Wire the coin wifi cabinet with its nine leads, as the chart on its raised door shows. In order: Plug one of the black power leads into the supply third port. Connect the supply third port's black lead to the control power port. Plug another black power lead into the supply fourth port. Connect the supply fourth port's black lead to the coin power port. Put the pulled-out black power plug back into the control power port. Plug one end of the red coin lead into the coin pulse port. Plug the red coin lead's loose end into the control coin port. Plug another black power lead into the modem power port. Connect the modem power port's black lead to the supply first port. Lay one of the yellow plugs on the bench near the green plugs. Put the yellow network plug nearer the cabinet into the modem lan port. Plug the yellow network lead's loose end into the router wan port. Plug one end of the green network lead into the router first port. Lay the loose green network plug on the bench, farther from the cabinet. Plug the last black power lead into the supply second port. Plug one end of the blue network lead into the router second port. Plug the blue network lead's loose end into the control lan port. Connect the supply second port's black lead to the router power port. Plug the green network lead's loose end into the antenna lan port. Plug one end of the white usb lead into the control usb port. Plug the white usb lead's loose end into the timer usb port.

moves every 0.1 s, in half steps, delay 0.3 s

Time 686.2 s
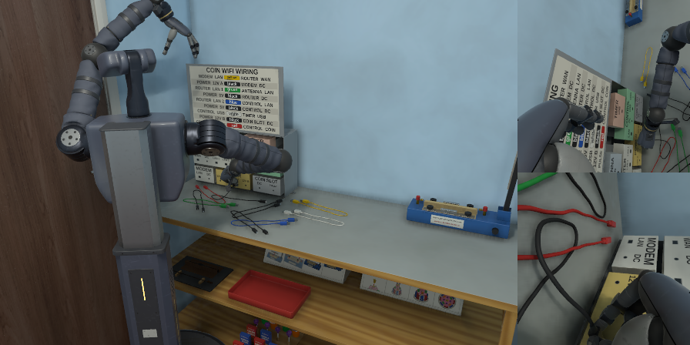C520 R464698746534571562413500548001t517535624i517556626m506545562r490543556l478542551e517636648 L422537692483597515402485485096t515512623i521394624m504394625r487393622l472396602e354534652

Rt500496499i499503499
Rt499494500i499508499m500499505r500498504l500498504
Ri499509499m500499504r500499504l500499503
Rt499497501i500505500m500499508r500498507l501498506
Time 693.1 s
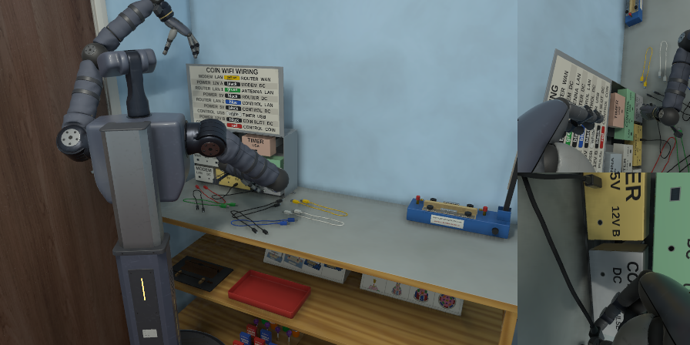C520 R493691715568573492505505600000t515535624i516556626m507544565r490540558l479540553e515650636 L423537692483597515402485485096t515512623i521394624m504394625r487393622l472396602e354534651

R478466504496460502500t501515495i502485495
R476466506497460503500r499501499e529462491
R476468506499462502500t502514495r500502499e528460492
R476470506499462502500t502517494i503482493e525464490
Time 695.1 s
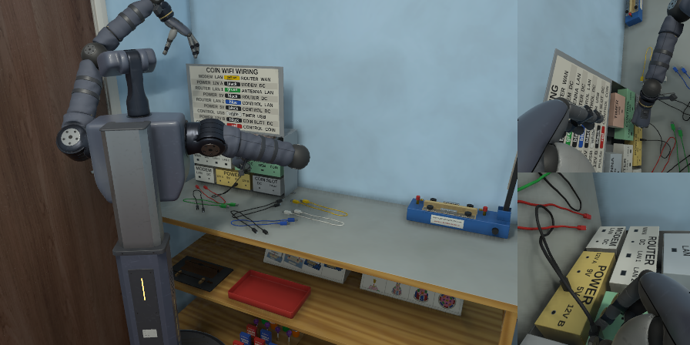C520 R480674732535570562413500549000t516535624i516557626m507545563r490543556l478542550e532626628 L422537692483597515402485485096t515512623i521394624m504394625r487393622l472396602e354533652

R504502517
R502502515499500502500
R501500508
R499498504
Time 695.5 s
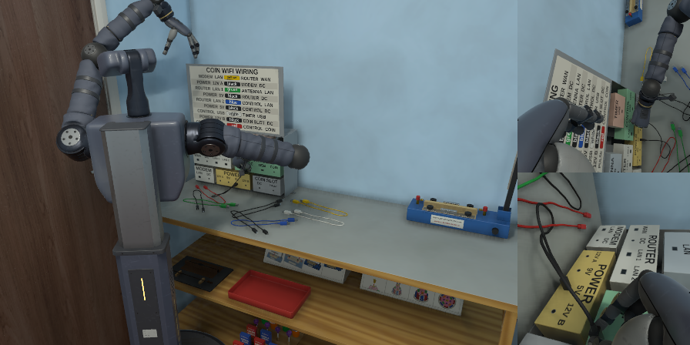C520 R481675733535570562413500549000t516535624i516557626m507545563r490543556l478542550e531627629 L423537692483597515402485485096t515512623i521394624m504394625r487393622l472396602e354533652

R497500503t501515495i503483494
R502502501t501513496i503485495
R506504500t501512496i503486495
R510502498t500514496i502484494
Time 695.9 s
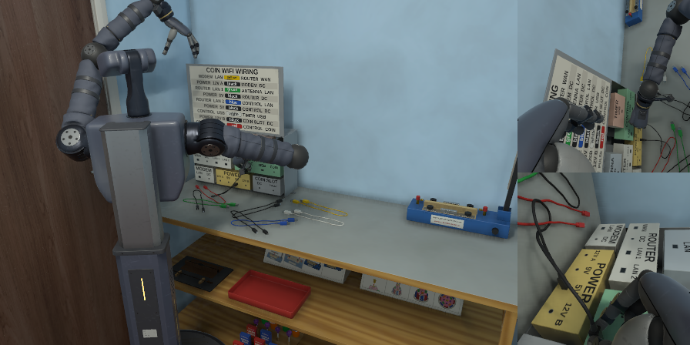C520 R481675735534571561413500549000t516535624i516557626m507545563r490543556l478542550e531627630 L422537692483597515402485485096t515512623i521394624m504394625r487393622l472396602e354533652

R511498496t501517494i502481492
R507496501t502519493i503479491
R503496505t503523491i504477490
R502500507t504525489i505475488
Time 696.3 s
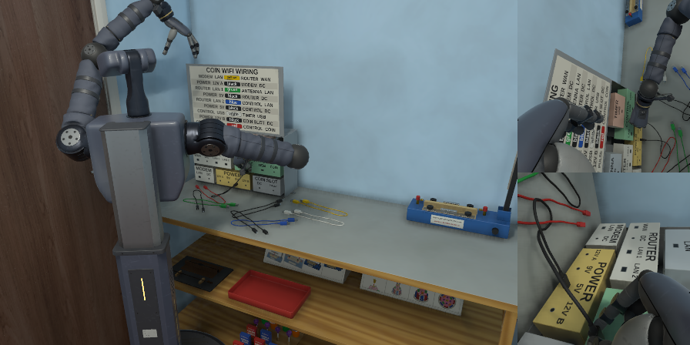C520 R482675734534571562413500549000t515535624i516556626m507545563r490543556l478542550e531626629 L422537692483597515402485485096t515512623i521394624m504394625r487393622l472396602e354533652

R505502507t504528488i505472486
R506502505
hold
hold
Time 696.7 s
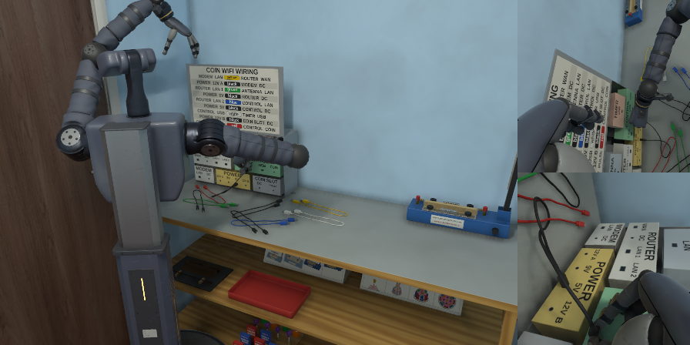C520 R482675734534571561413500549000t516536624i517556626m507545563r490543556l478542550e531626630 L422537692483597515402485485096t515512623i521394624m504394625r487393622l472396602e354533652

R509502508t504532484i506468482
R514502512i506467481
R517502514t504533484
R519502514t504532484
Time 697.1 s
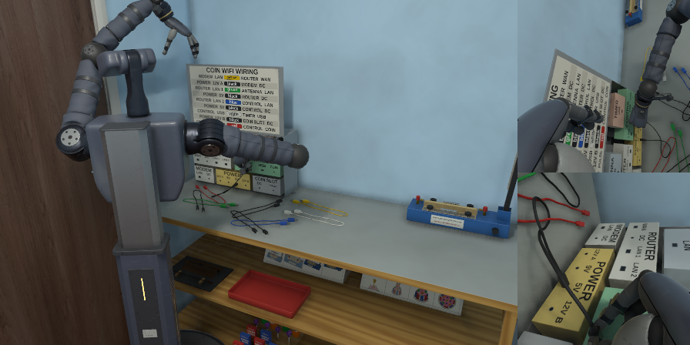C520 R482675735534571561413499549000t516536624i517556626m507545563r490543556l478542550e531626630 L422537692483597515402486485096t515512623i521394624m504394625r487393622l472396602e354533652

R519500514
R521500513
R518500516
R515500516
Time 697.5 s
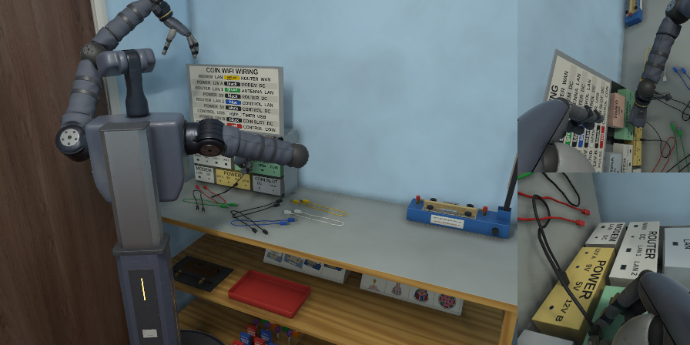C520 R482675735533572561412499548000t516537624i517557626m507545563r490543556l478542550e531626630 L422537691483597515402486485096t515512623i521394624m504394625r487393622l472396602e354533652

R514502517i506465480
R514504517
hold
R513504509
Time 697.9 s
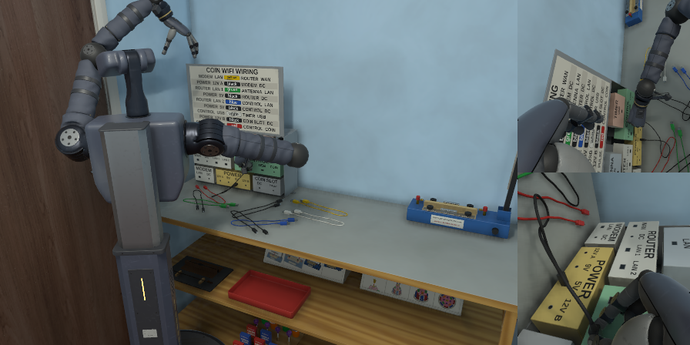C520 R483674736533571561412499548000t516537624i517557626m507545563r490543556l478542550e531626631 L422537691483597515402486485096t515512623i521394624m504394625r487393622l472396602e354533652

R516504509
hold
R509502505
R503502500
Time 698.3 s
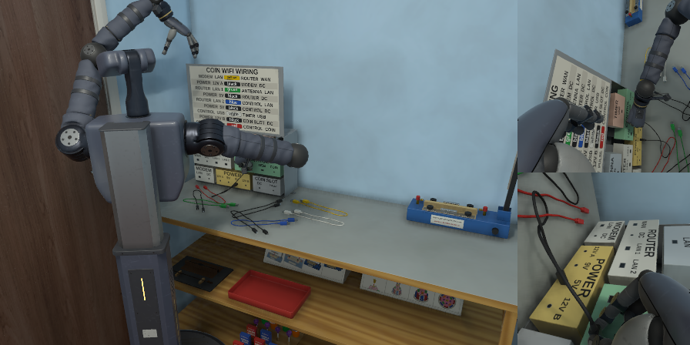C520 R483675736533571562412499548000t516537623i517557626m507545563r490543556l478542550e531626631 L422537691483597515402486485096t515512623i521394624m504394625r487393622l472396602e354533652

R502502501
hold
hold
hold
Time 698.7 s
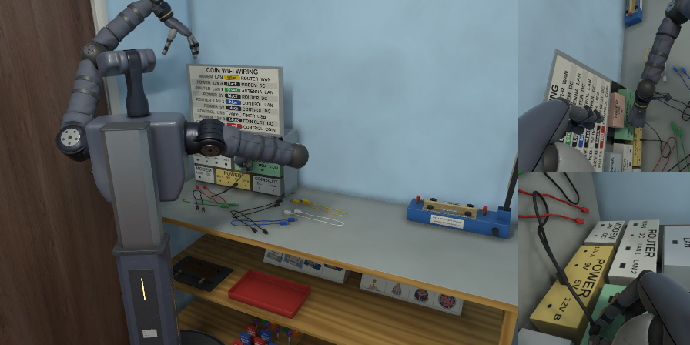C520 R483675736534571562413499549000t516537624i517557626m507545563r490543556l478542550e531626631 L423537692483597515402485485096t515512623i521394624m504394625r487393622l472396602e354533652

Rt503525490i505473487
Rt501509497i501490497
Rt500499500i500501500
Rt500498500i500502500
Rt500497500i500503500
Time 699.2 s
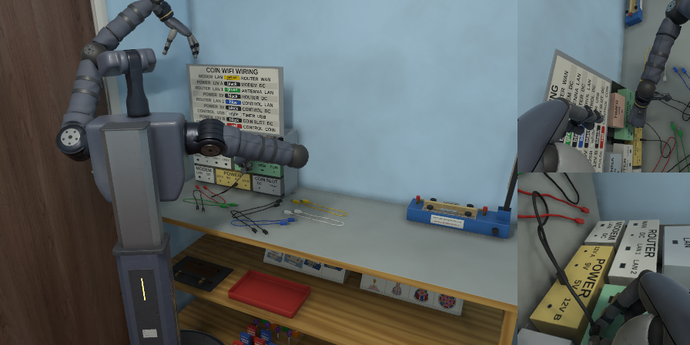C520 R482675736534571562413500549000t515536624i516557626m507545563r490543556l478542550e531626631 L422537692483597515402485485096t515512623i521394624m504394625r487393622l472396602e354533652

Rt500496500i500503500
R500500500t500493500i499508499m500499505r500498503l500500503
Rm500499504r500499503l500499504
Ri499504499m499499508r500498507l501497506
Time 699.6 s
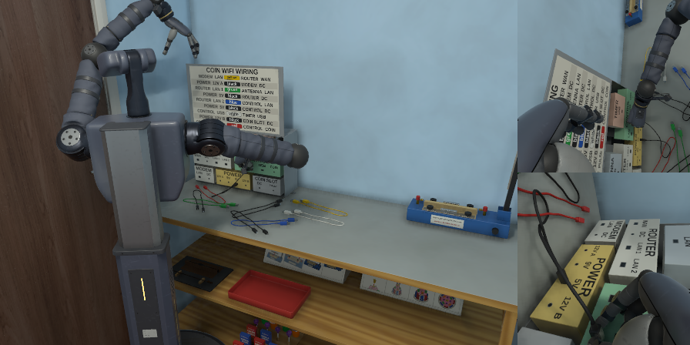C520 R483675736534571561413500549005t515533624i516561626m507545563r490543556l478542550e531626631 L423537692483597515402485485096t515512623i521394624m504394625r487393622l472396602e354533652

Rr500499504l500498503
R498498499m500501504l501498504
R495494493i500499500m500500502r500500502
R493486483500502500500m500500502l501499503
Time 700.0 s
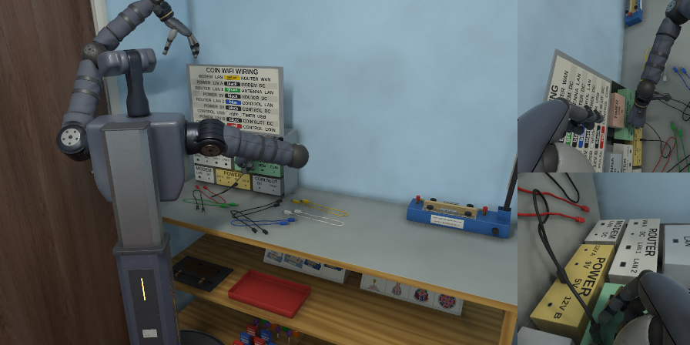C520 R483675736534571561413500549013t515527624i515567625m506543571r490541562l478540556e531626631 L423537692483597515402485485096t515512623i521394624m504394625r487393622l472396602e354533652

R486470464500508500500m500500502r500500502
R486460446500514500500m500500502r500500502
R518476434500522500500
R555504431498530499500
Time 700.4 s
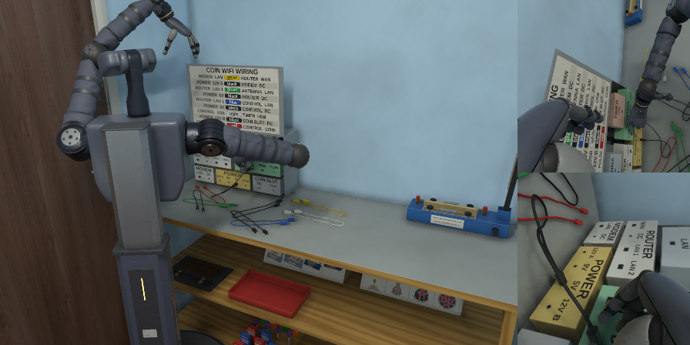C520 R481672732536571561414500551013t515527624i515567625m506543573r490541564l479539559e532625629 L423537692483597515402485485096t515512623i521394624m504394625r487393622l472396602e354533652

R577530442498532499500
R588546457500532500500
R591556465500532500500
R587560470500532500500
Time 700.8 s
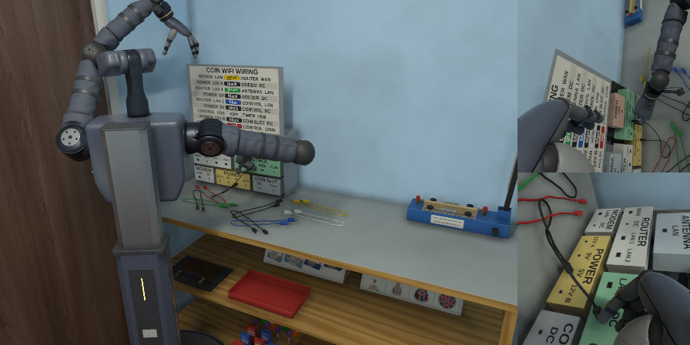C520 R491671718547571552426500567013t515527624i515567625m506543574r490541565l479539559e537618618 L422537692483597515402485485096t515512623i521394624m504394625r487393622l472396602e354533652

R572562475498530499500
R554560483498526499500
R531548492500518500500
R511530499501510498500
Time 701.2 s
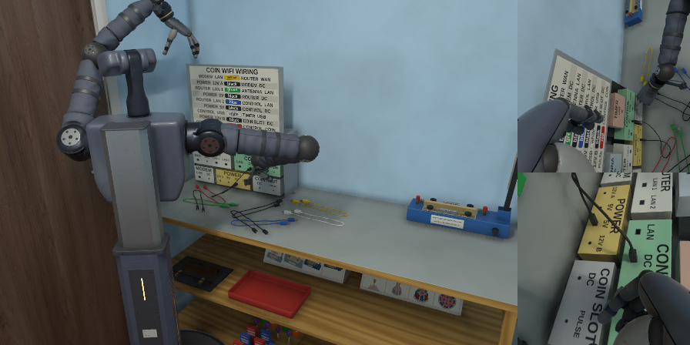C520 R511685711559571539445500583013t515527624i515567625m506543574r490541565l479539559e538615613 L423537692483597515402485485096t515512623i521394624m504394625r487393622l472396602e354533652

R502512501
hold
R500500500
hold
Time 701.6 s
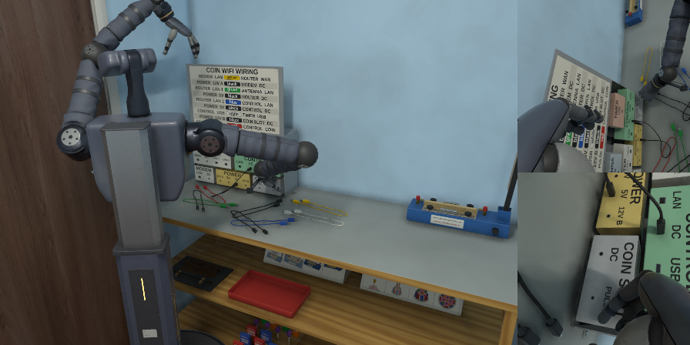C520 R514691711561571535450500587013t515527624i515567625m506543574r490541565l479539559e537620613 L423537692483597515402485485096t515512623i521394624m504394625r487393622l472396602e354533652

R500502500
R500506500499500502500
R500516500
R502532501e496516505
R504548501499498502500
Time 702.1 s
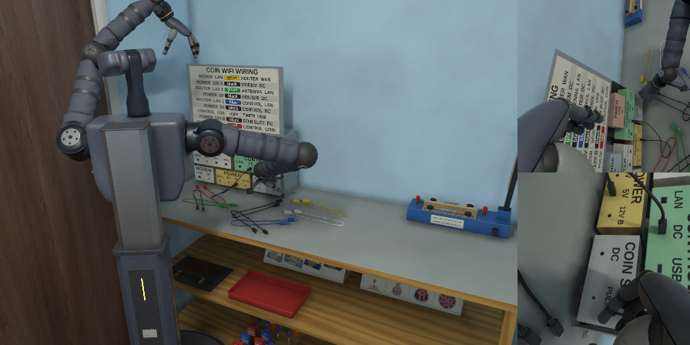C520 R514691711561571535450500587013t515527624i515567625m506543574r490541565l479539559e537620613 L423537692483597515402485485096t515512623i521394624m504394625r487393622l472396602e354533652

R506550502
R506546502499498502500
R503534503
R502522501499500502500
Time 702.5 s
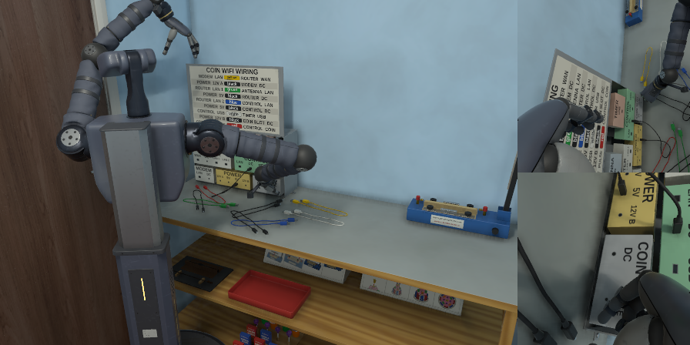C520 R514699711560572535449500586013t515527624i515567625m506543574r490541565l479539559e535625614 L422537692483597515402486485096t515512623i521394624m504394625r487393622l472396602e354534651

R500512500
R502506501
Rt500500501
hold
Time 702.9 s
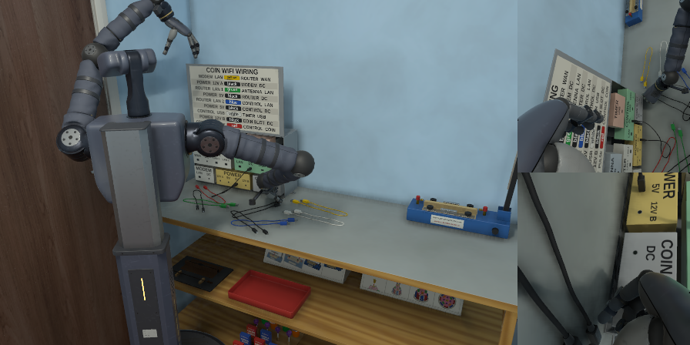C520 R515706711559573534449501586013t515527624i515567625m506543574r490541565l479539559e534629615 L423537692483597515402485485096t515512623i521394624m504394625r487393622l472396602e354534651

hold
hold
Rt501500500
Rt501505500i500496500
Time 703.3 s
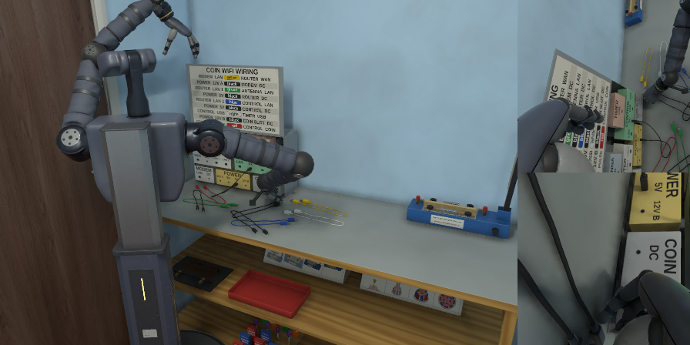C520 R515706712559573534449501586012t514527625i515567625m506543574r490541565l479539559e534629615 L423537692483597515402485485096t515512623i521394624m504394625r487393622l472396602e354534651

R500502500t501506500
R502502501501500498500i500495500
Rt500505500i500495500
R500502500501500498500t500505500i500495500
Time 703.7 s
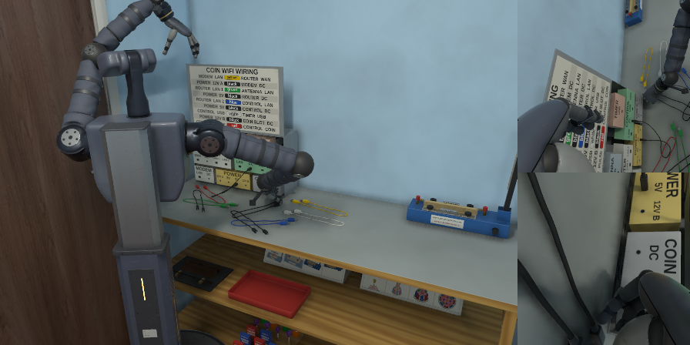C520 R515706712559573534449501586008t515531625i515564625m506543574r490541565l479539559e534629615 L423537692483597515402485485096t515512623i521394624m504394625r487393622l472396602e354534651

Rt501505500i501494500
Rt500504500i501494500
Rt501506498i501493498
R500502500t502517493i503483493m500500498r500500498l500501498
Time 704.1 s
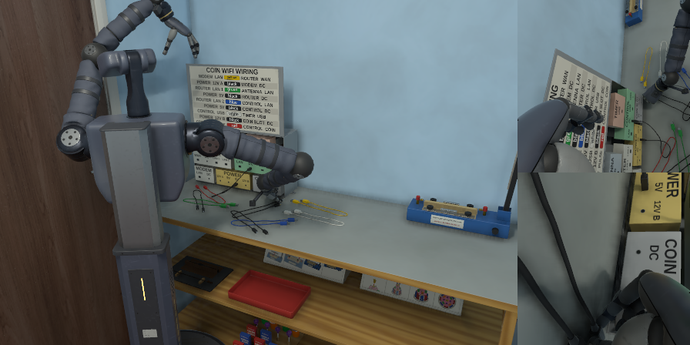C520 R515706712560572535449500586001t515536625i515560626m506543574r490541565l479539559e534629614 L422537692483597515402485485096t515512623i521394624m504394625r487393622l472396602e354534651

R500494500t503527488i505474487m500500497r500500497l501500497
R500480500t503528487i505472486m500500497l501500497
R500452500500498500500t503524490i505476489m500500497r500500497l501501497
R498426496500494500500t502516494i502484494m500500497r500500497l501500497
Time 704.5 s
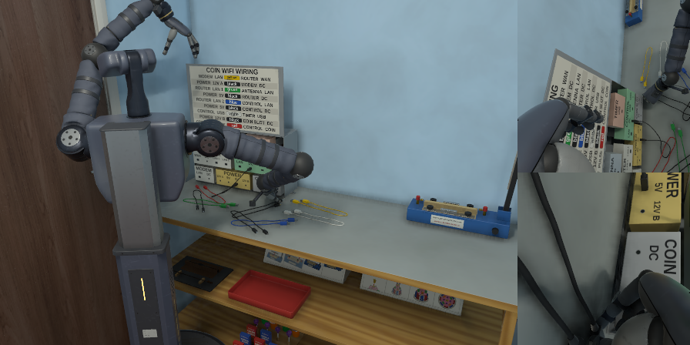C520 R515706712560572535449500586000t515537624i516558626m506543572r490541564l479539558e534629614 L423537692483597515402485485096t515512623i521394624m504394625r487393622l472396602e354534651

R492406488500490500500t503512496i502488496m500500497l500500498
R485396481500486500500t502512496m500500497r500500497l500500498
R474392475500484500500t502514495i502486495m500500497l500500498
R464396474500484500500t502517494i502483493m500500497r500501497l500501498
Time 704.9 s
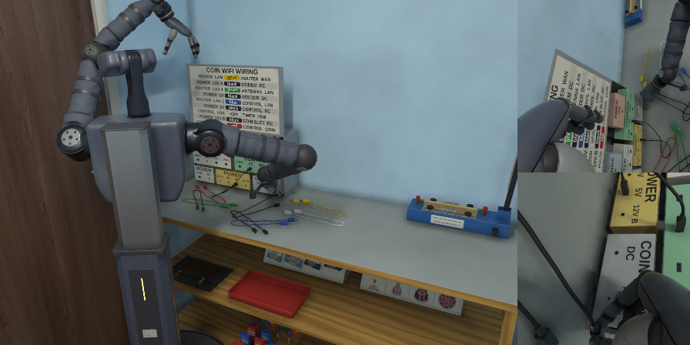C520 R515692711559572538446500584000t514537624i516558626m506543569r490541560l479539554e538617613 L423537692483597515402485485096t515512623i521394624m504394625r487393622l472396602e354534651

R445412487500484500500t503519492i503481492m500500497
R424430505500484500500t503522491i504478490l500501499
R410456528500484500500t503520492i504480492m500501498r499501499l500501499
R404478544500484500500t502512496i501488496
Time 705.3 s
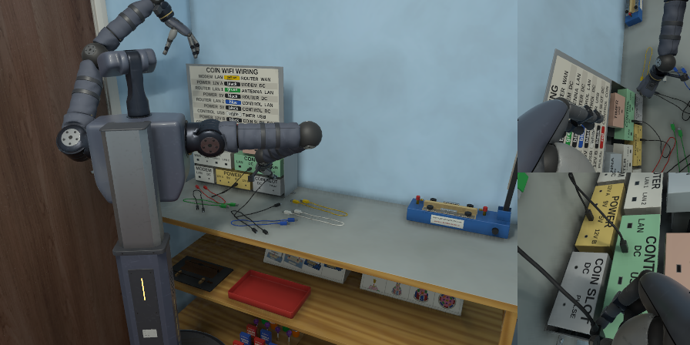C520 R506670706554572544436500577000t515537624i516558625m507544565r490541557l479540552e540599610 L422537692483597515402485485096t515512623i521394624m504394625r487393622l472396602e354534651

R403496551500484500500t503512496i498488495m500501499r499501499l500501499
R403506554501484498500t504512496r500501499e458614570
R407528552501484498500t505514495i501486494
R417550547502484501500t504512496i502488496
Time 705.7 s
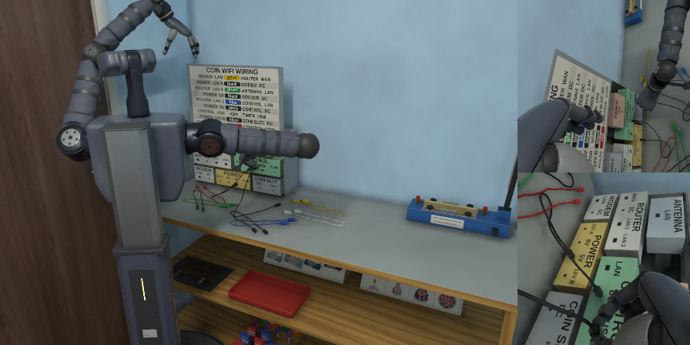C520 R486664714548572550428500569000t514537624i517559626m507545563r490542556l478541551e537619618 L423537692483597515402485485096t515512623i521394624m504394625r487393622l472396602e354534651

R444578534502484501500t503514495i502486495
R473598525500484500500t502517494i503484494
R499606526500482500500t502519492i504481492
R512598532502484501500t501522491i504478491
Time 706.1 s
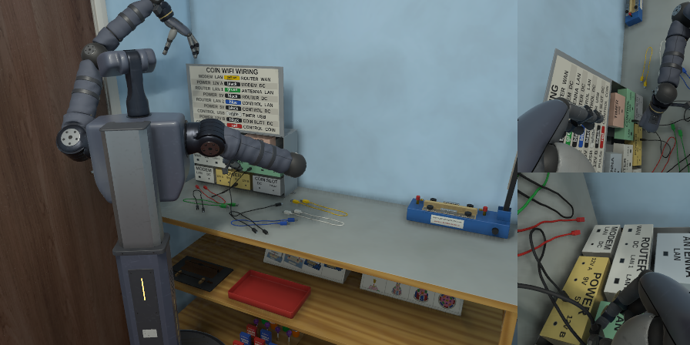C520 R469674725542571556420500560000t516537624i516559625m507545563r490543556l478542551e527637629 L422537692483597515402485485096t515512623i521394624m504394625r487393622l472396602e354534652

R522576535502488501500t502525490i504475489
R524552537500492500500t503526488i502473487
R520528528t505526488
R512514516t505520492i504479491
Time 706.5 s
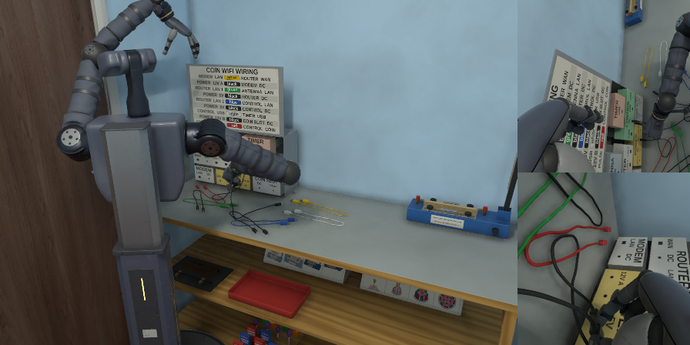C520 R470694731536571560414500551000t513538624i517559626m507545563r490543556l478542551e523643630 L423537692483597515402485485096t515512623i521394624m504394625r487393622l472396602e354534652

R506506505t504512496i502487495
R502502501
hold
hold
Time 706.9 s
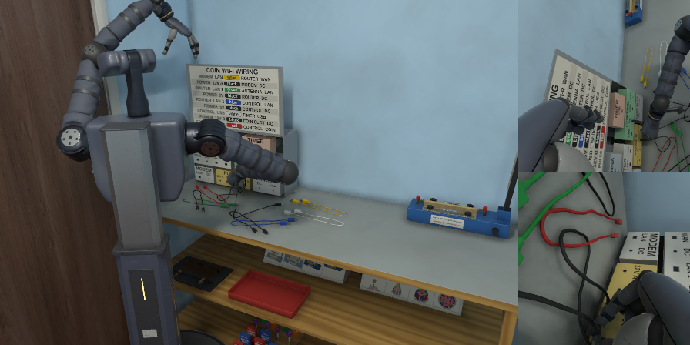C520 R473698736535571561413500549000t513538624i518559626m507545563r490543556l478542551e522643633 L423537692483597515402485485096t515512623i521394624m504394625r487393622l472396602e354534652

hold
R506502511503498500500
R513502519
R510502516
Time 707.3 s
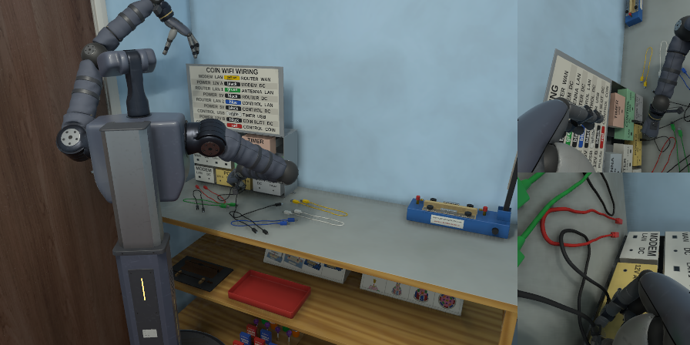C520 R473698736535571561413500549000t513538624i517559625m507545563r490543556l478542551e522643633 L422537692483597515402485485096t515512623i521394624m504394625r487393622l472396602e354534652

R503502508
R501498508t503515495i502484494
R499498507t503518493i502481493
R503502505t503521492i503479491
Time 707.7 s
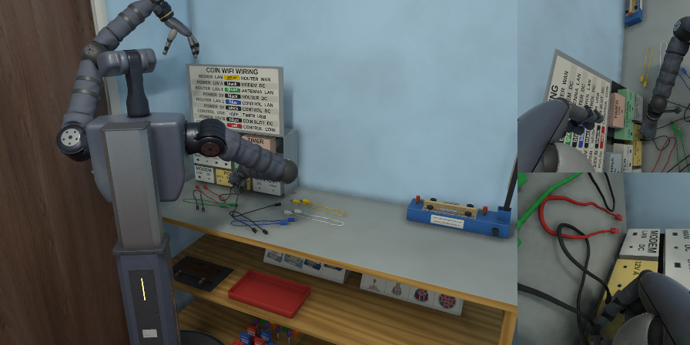C520 R474699738534571562413500549000t514537624i517559625m507545563r490543556l478542551e521642634 L422537692483597515402485485096t515512623i521394624m504394625r487393622l472396602e354534652

R510504504t503524490i504476490
R514502502t503526489i504474488
R513498501t504527488i502473487
R509496505t505527488
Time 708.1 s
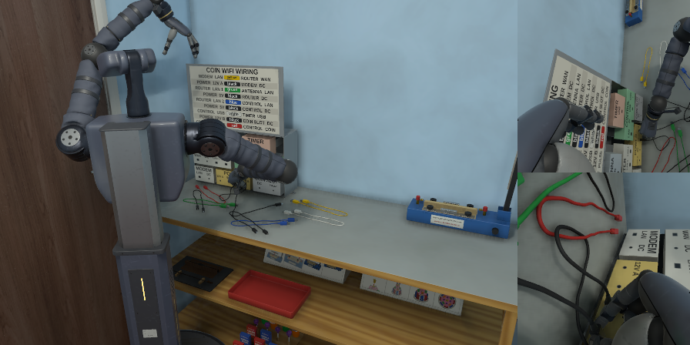C520 R474699738534571562413500549000t515538624i519558626m507545563r490543556l478542551e521642634 L422537692483597515402485485096t515512623i521394624m504394625r487393622l472396602e354534652

R505496510
R506498511
R509500511
hold
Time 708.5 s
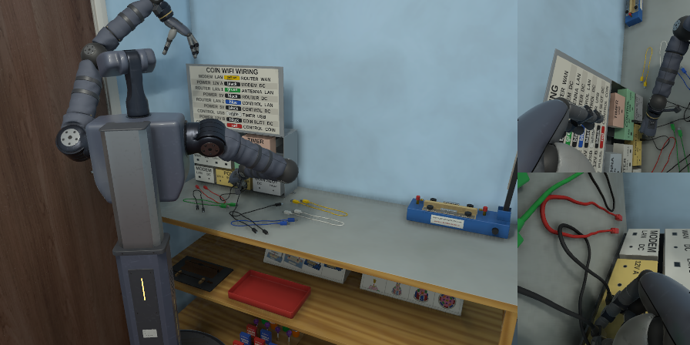C520 R474699738534571562412500548000t512538624i516558625m507545563r490543556l478542551e522642634 L422537692483597515402486485096t515512623i521394624m504394625r487393622l472396602e354534651

hold
hold
R506500505
R501500498
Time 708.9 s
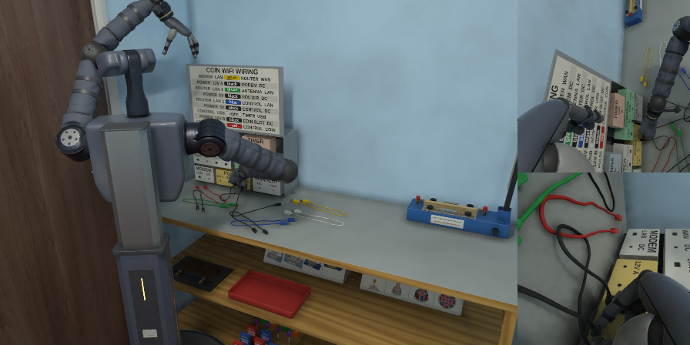C520 R474699738534571562412500548000t513538624i516558625m507545563r490543556l478542551e522642634 L422537691483597515402486485096t515512623i521394624m504394625r487393622l472396602e354534652

R498500496
R495500493
R495500490t506520492i504480492
R495498490t504512496i502487496
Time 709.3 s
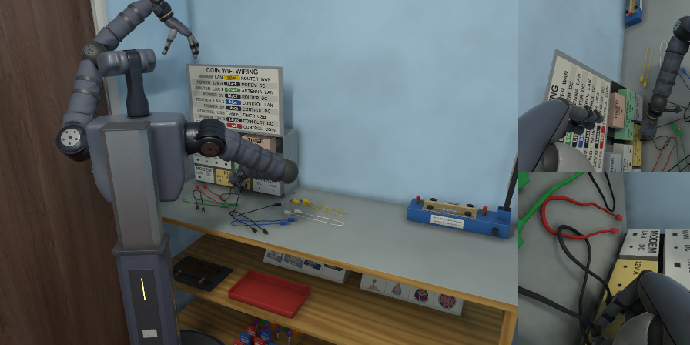C520 R474699738534570562413500549000t512538624i516558625m507545563r490543556l478542551e522642633 L423537692483597515402485485096t515512623i521394624m504394625r487393622l472396602e354534652

hold
Rt504512496
Rt504513496
hold
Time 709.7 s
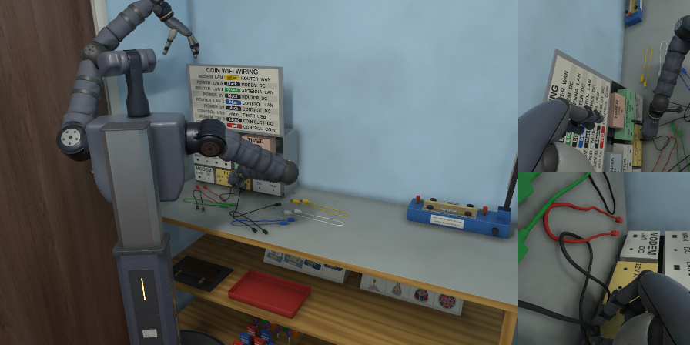C520 R473698736534570562413500549000t512538624i517559626m507545563r490543556l478542551e522643632 L422537692483597515402485485096t515512623i521394624m504394625r487393622l472396602e354534652

R500500500
R503500508
R507502514
R506502511
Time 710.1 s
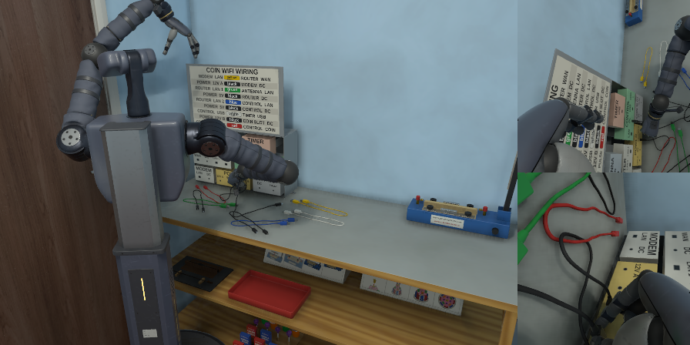C520 R474699736534570562413500549000t513537624i516559626m507545563r490543556l478542551e522643632 L423537692483597515402485485096t515512623i521394624m504394625r487393622l472396602e354534652

R506502502
R508498499t503515495i503484494
R508500499t503518494i503482493
R503502503t504521492i504479491
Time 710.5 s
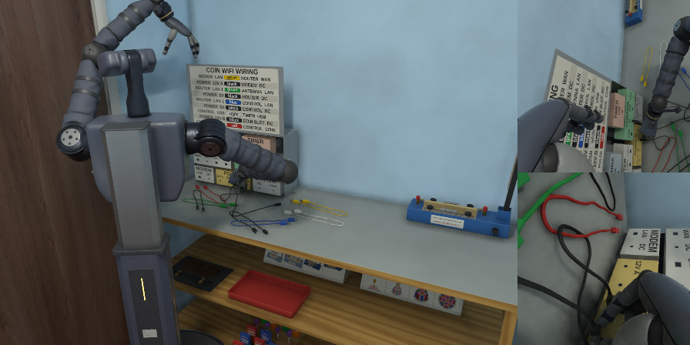C520 R475699738534571562413500549000t513537624i516559626m507545563r490543556l478542551e522642633 L422537692483597515402485485096t515512623i521394624m504394625r487393622l472396602e354534652

R496504507t504523491i504477490
R492502509t505526489i503474488
R489498509t504528487i501472486
R496496507
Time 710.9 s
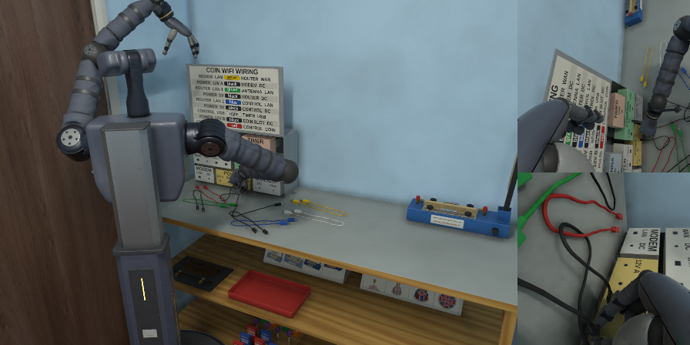C520 R475699738535570562413500549000t514538624i520558626m507545563r490543556l478542551e522642634 L423537692483597515402485485096t515512623i521394624m504394625r487393622l472396602e354534652

R505496504
R506498505500500500500
R505500507
hold
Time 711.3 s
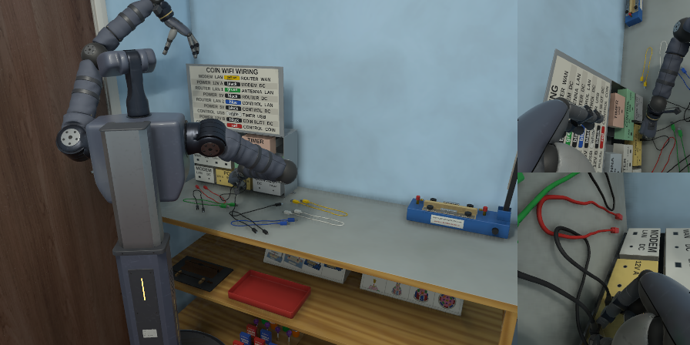C520 R474699739535571562413500549000t515538624i516558626m507545563r490543556l478542551e521642634 L422537692483597515402485485096t515512623i521394624m504394625r487393622l472396602e354534652

hold
R511500509t504531485i506469484
R519500511t504533483i507467482
R522498514i507466482
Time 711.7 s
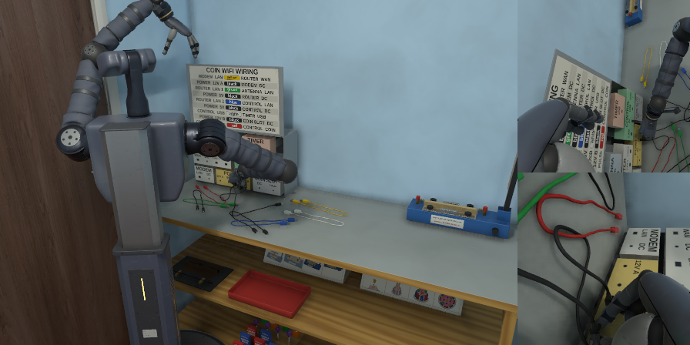C520 R474699739534571562413500549000t515538624i516558626m507545563r490543556l478542551e521642635 L422537692483597515402486485096t515512623i521394624m504394625r487393622l472396602e354534652

R524500515t504533483
hold
R522500514i507466481
R521500516
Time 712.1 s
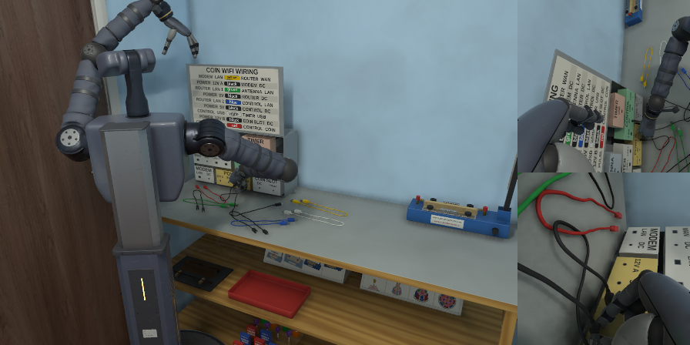C520 R475699739533571562412500548000t516539624i516559626m507545563r490543556l478542551e522641635 L422537691483597515402486485096t515512623i521394624m504394625r487393622l472396602e354534651

R517498517
R515500519
R514502517
R514504512
